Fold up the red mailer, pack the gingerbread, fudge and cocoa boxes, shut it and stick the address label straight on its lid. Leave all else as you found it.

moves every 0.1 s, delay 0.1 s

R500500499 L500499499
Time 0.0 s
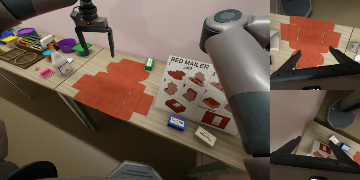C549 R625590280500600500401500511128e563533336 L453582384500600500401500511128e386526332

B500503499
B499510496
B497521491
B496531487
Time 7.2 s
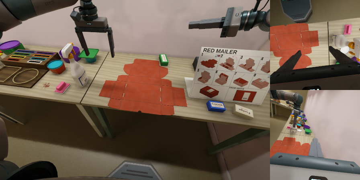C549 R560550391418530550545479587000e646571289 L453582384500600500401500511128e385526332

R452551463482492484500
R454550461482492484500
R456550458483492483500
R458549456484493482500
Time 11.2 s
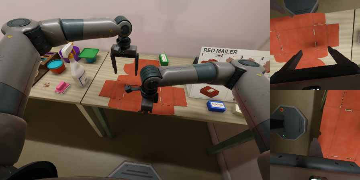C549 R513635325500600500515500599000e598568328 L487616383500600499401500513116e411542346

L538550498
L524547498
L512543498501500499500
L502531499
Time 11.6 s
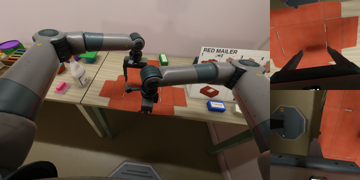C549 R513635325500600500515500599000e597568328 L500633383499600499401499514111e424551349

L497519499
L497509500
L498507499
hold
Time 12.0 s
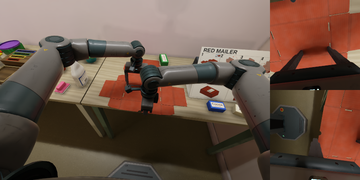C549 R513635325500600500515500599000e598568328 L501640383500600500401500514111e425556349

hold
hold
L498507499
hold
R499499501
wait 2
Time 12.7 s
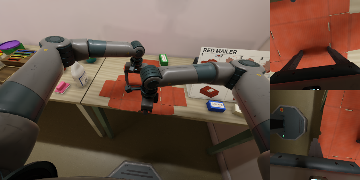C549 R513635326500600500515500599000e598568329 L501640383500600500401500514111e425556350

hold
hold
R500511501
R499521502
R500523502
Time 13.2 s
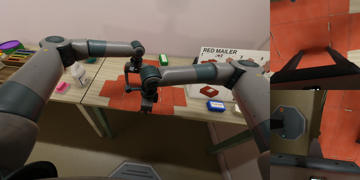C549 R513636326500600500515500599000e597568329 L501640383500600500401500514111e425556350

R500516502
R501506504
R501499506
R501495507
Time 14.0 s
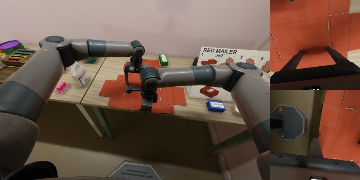C549 R513638329501600500515500599000e598571328 L501640384500600500401500514111e425556350

R501471513515500498500
R502473519520500497500
R503477525523500497500
R504482532523500497500
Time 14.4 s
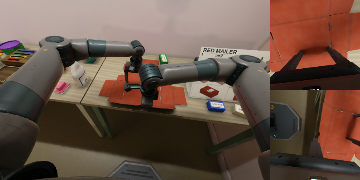C549 R514630333503599516514484598000e596564330 L501640384500600501401500514111e425556350

R505488537519500498500
R505496541
R506504543505501499500
R507510541501501500500e507499497
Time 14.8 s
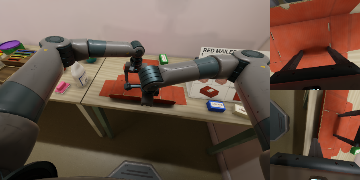C549 R515626344505594534514466593000e595560331 L501640384500600501401500514111e425556350

R507513537e507502497
R506514525498500500500
R505512509496500500500
R505501481492500501500
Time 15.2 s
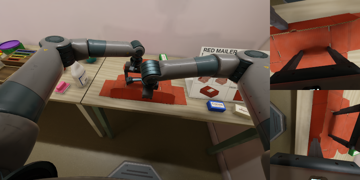C549 R517629354505594534514466593000e598560330 L501640384500600501401500514111e425556350

R507491456488500502500
R516492444487499502500
R528499445489497501500
R539506457492492500500
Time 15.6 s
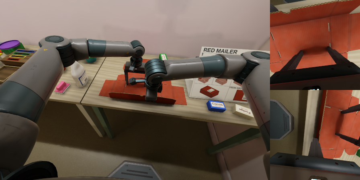C549 R520628342503598522514478597000e602560328 L501640384500600501401500514111e425556349

R546508471495487500500
R550508484498482500500
R551506493501478500500e558495460
R549504499501476500500
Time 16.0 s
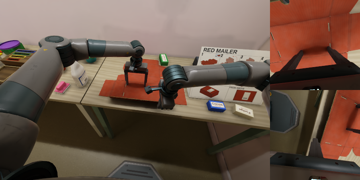C549 R533630333500598517502483598000e617561320 L501640384500600501401500514111e424556349

R544501506502476500500
R532496519501476500500
R520491532502476500500
R510489539502475499500
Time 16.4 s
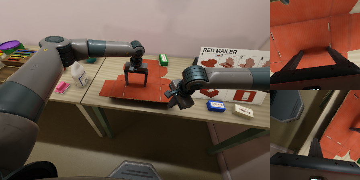C549 R548631336494598518472481594000e633559307 L501640384500600501401500514111e424556350

R505490539503476499500
R501493534503476499500
R498495528504476500500
R492497524504476500500
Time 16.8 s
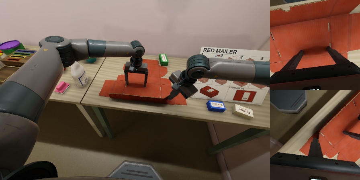C549 R550629348490598518447479582000e636556305 L501640384500600501401500514111e424556350

R487498520504476500500e492497508
R481498516505476500500
R477499512505477500500
R475499507505477500500
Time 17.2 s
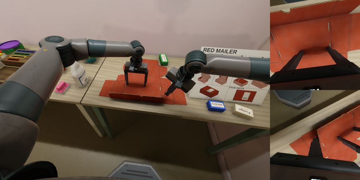C549 R547628354485597519429476567000e634555307 L501640384500600501401500514111e424556350

R474500504505477500500
R474500500506477500500
R476501497506477500500
R481501496506477499500
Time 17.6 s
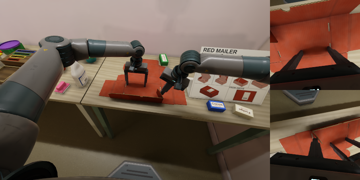C549 R538628356479596520413473541000e630555310 L501640384500600501401500514111e424556349

R489500496505477498500
R508499499503480494500
R526498500500483491500e508487494
R538499490498490490500e513486489 L497502498e501504500
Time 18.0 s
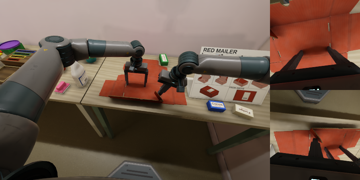C549 R535628355477595520405474519000e629555311 L501640384500600501401500514111e424556349

R541501479496496490500 L494496500500501501494e499496500
R539504477494500490500 L486482505500501502500
R536504488491502489500 L474471512500501503469
R530504514489502488500 L459476520501501505500
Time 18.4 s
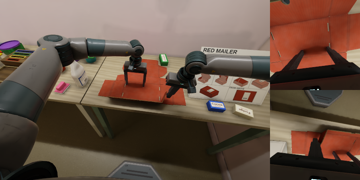C549 R549629350488598514402486512000e634551306 L498638384499600500401499515090e423555349

R524505540488502487500 L446492526501500506475
R521507559489501487500 L440503529501500508500
R521509566491501487500 L440505530501500508474
R524510568495501487500 L442503529501500508500
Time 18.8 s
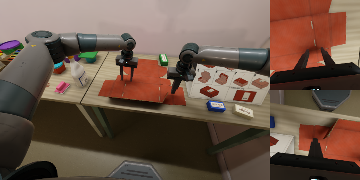C549 R558631362502600501401502515000e627550312 L482635393492600501401492515038e417551348

R526510565498500487500e454501531 L446500526502500507474
R522508553500500490500 L456499520501500506500
R517505539501500492500 L469499514501500504500
R510502522 L483499507
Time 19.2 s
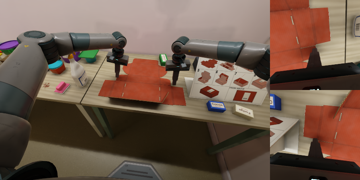C549 R566635382514599496402515515000e613550322 L466635401485599502402485515000e412551346

R505501510
hold
hold
hold
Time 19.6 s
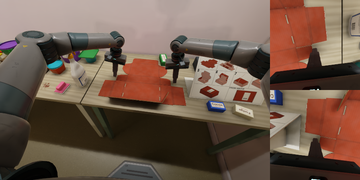C549 R568635386517598497403518515000e609550324 L463635402483599503403483515000e410551346

hold
hold
hold
L501499498
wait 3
R497508503500499500500 L496508501
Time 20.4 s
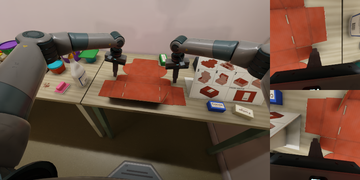C549 R567635386517598497403518515000e609550324 L463635402483599503403483515000e411551346

R494516506 L494516503500499501500
R494519505 L495519502
R496514502 L499514500
R497506499 L503505499
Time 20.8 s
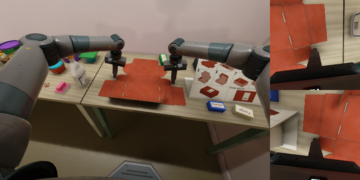C549 R566640388517598497403518514000e607553325 L462640403482598502403482514000e411553346

R496500498 L506499498
R494499497500500501500 L506499498500501499500
R492499496500501503500 L504499498500501497500
R491500491501502505500 L499499498500502494500
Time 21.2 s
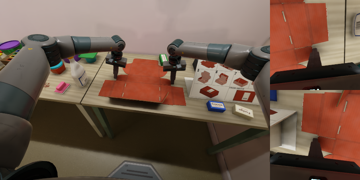C549 R565641388518598498403518514000e606554326 L463641403482598502403482514000e412554347

R490499486501503508500 L496499497499503492500
R489500483501503509500 L495499497499504491500
R489500484501504509500 L495499497499504491500
R490500485501504509500 L496499497499504492500
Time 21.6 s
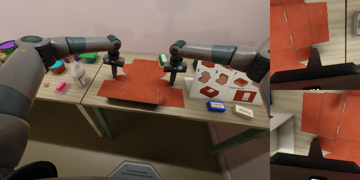C549 R563641384510599498402510517000e611554323 L461641403491600502402490517000e407554345

R490499486502503508500 L496499497498504492500
R490497487501503508500 L497497497498503493500
R491494489501502506500 L499494497499502494500
R492487494 L502487497
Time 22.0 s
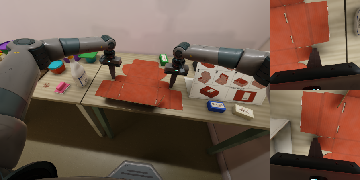C549 R561641380502600500402502521000e616555320 L459641402499600500402498521000e401556343

R493480498 L505480497500500499500
R493477501500500501500 L508477498
R493478501 L509478497
R494484501 L507484497
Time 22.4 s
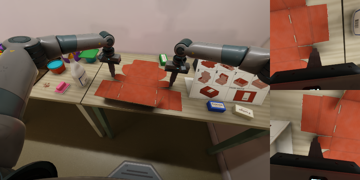C549 R559635380500600500402500522000e618553319 L460635402499600501402499521000e400553342

R497491500 L504492498
R504507498 L496507500
R510520497 L490520502
R508524497500500500500 L491524501
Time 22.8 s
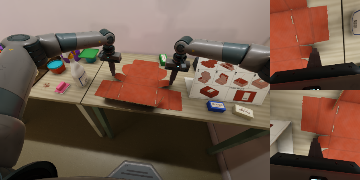C549 R559634380500600500402500522000e617552320 L460634402500600500402500521000e400552343

R502516499 L498517499
R493498500 L507498497500500499500
R485481502501500502500 L514480495500500498500
R478468503502500506500 L521468494499500494500e505486503
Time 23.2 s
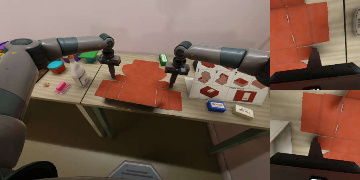C549 R560639380500600499402501522000e618555319 L459639402500600500402500521000e400555342

R471465505503500511500e499489501 L529465492498501490500
R463470507504500516500 L538470491496501484500
R456479509504500520500 L544479490495500480500
R453492510504500521500 L547493489495500479500
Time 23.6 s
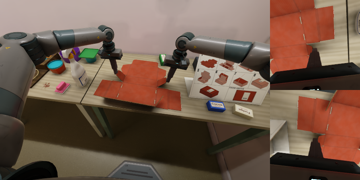C549 R553628382492600502403491522000e618551320 L466628401508600499403508522000e400550343

R454498510505500520500 L546499489496500480500
R456507508504500516500 L545507488497500484500
R458516507503500512500 L542516489498500488500
R465527506501500506500 L536526491499500494500
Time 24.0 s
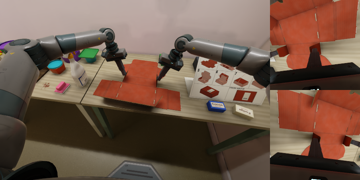C549 R538627385471595506407470521000e617557319 L481628397529595493407530521000e400556342

R472532505500500501500 L528532493500500499500
R484527503499500497500 L516527496500500503500
R495513501497500495510 L505513499499500506510
R505484500494500494508 L495484501497500508508
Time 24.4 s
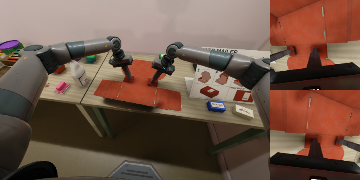C549 R528637387468594506408467521000e611563322 L491637395532594492408533520000e405562344

R514458499491499492518 L488457503495500510521
R521445499487499489500 L481438503494501514500
R525445498485498486525 L477431501494501517529
R527460498484497484500 L474438498495502519500
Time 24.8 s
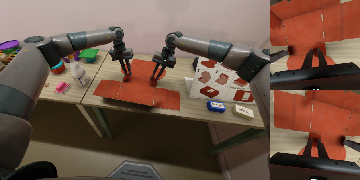C549 R531628387475597498406476523021e606556326 L488628396523597488405525519021e410555346

R527479498485497484517 L475451496496502518500
R522500497488497486500 L484474496498501511500
R517517497491498490500 L495494498499500503500
R508531498496499495500 L502504499500500499500
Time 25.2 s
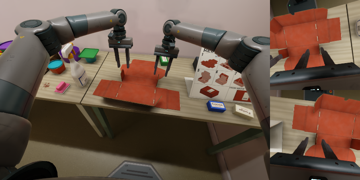C549 R540619387492598480403496522060e595549331 L481611396504598483402508520050e417543347

R500538499500500499474e491519503
R494525499 L502501499e504501501
R493507500501500501475 Le503499500
R495495500
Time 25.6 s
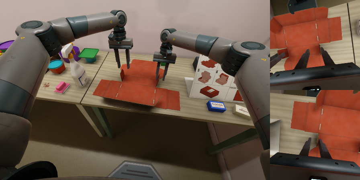C549 R541630386496597477402500521021e592553331 L481612395505598483402508520050e416543347

hold
hold
R501498499
R501499499501500500480
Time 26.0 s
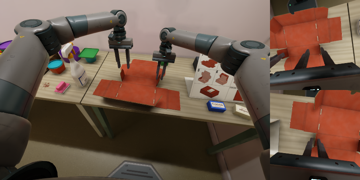C549 R540629387495597477402500521020e591553332 L481612396505598483402509520050e417542347

hold
hold
hold
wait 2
R500497496508500498500 L495506496498500504504
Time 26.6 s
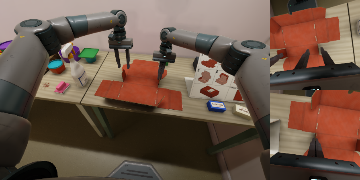C549 R540628387495597478402500521001e592552332 L481612396505598483402508520050e417542347

R500495492516500496500 L490512493496501507507
R499494489523500495500 L489516492496501509500
R499494487525499495500 L491516492496501508495
R498495487525499495500 L494517493
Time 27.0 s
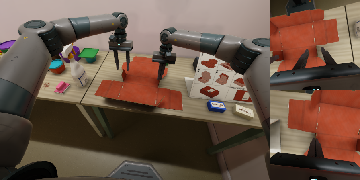C549 R540627385499600492402501522001e599549329 L479615394499598480402504521057e419543348

R498495487525499495500 L497518493499500503491
R497496487525500495500 L499519493500500501500
R497497486525499495500 L500518493501500500491
R496498486525499495500 L501516493
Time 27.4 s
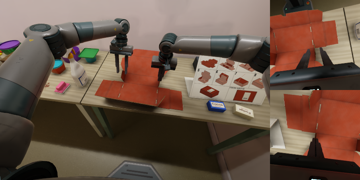C549 R539626382505598520402501522001e608544325 L477621392494597478402499521043e420546348

R496498486524499495500 L501512493500500499480
L502506495
R498499496506500499500 L503500498
hold
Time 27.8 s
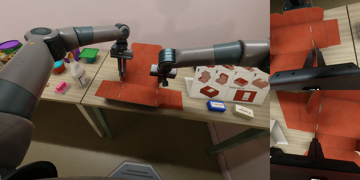C549 R538625378509590543402500521001e610544324 L478625391495597478402500521014e418549348

R500499501 L502497500
hold
L500498499500500500486
hold
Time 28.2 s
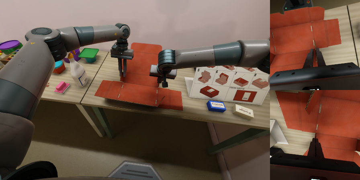C549 R538625377510589544402500521001e610544323 L478625391495597478402500521014e419549348

hold
hold
R500499500501500500528
hold
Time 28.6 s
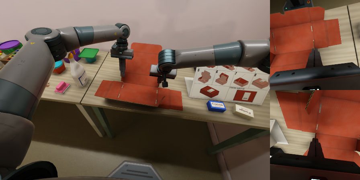C549 R538625377510589544402500521001e610544324 L479625391496597478402500521002e419549348

hold
hold
R500496497500500500500 L500500499503500500500
R502479486498500500500 L499500495510500499500
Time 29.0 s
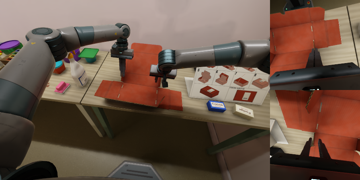C549 R538625378509589544402500521029e610544323 L478625390495597477402500521002e419549348

R506462474495500501489 L498501491517500497500
R520463466489500502500 L496502488523500495500
R535478463483500503479 L496503486525501494500
R550499464478500505500 L497505486525501494500
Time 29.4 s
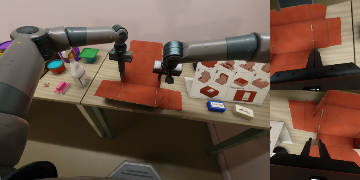C549 R542616370508592538402500521029e614538321 L478625388499600495402499520002e410547346

R557514466476500505471 L498506487525501495500
R557527467478500505500e543516467 L498507487524500495500
R553535468482500504500e536518470 L498509487524500495500
R548540470486500503500e533522471 L497510487524501495500
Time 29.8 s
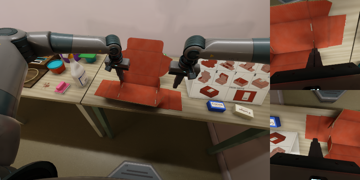C549 R557619361504599516402500521000e629539310 L477626385504598521402499520002e396546341

R544542472489500502500 L498510487522501495500
R535535479492500501500
R524525485495500501500 L500504496504500499500
R513513492497500500500 L500502500498500500500
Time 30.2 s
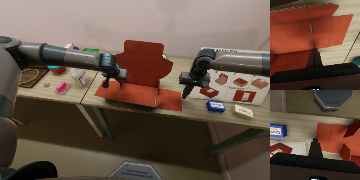C549 R573634351500600502402500521000e639547301 L476629381510588547402500521002e388551337

hold
hold
R500499499
hold
hold
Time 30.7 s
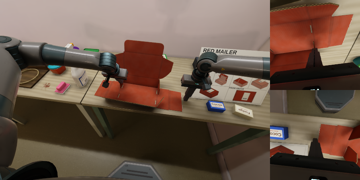C549 R576636350500600500402500521000e641549299 L476629381510589545402500521002e388551337

R498508492500501500500
R496516486500502500500
R496518488
R496513496
R494505501
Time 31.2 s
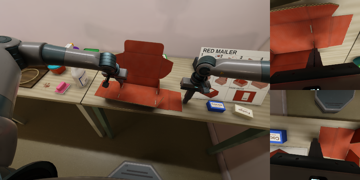C549 R575640347500600500402500522000e641551299 L476629381510589545402500521002e388551337

R491499503
R490496503
R491492502501499501500
R492481501501499504500
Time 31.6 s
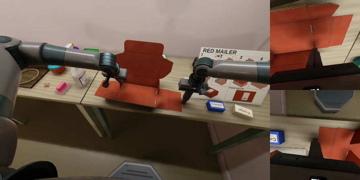C549 R573641348500600500403500523000e640552301 L476629382510589545402500521002e388551337

R492472501502500507500
R489469502503500511500
R485472504504500514500e514493483
R479479505505500518500
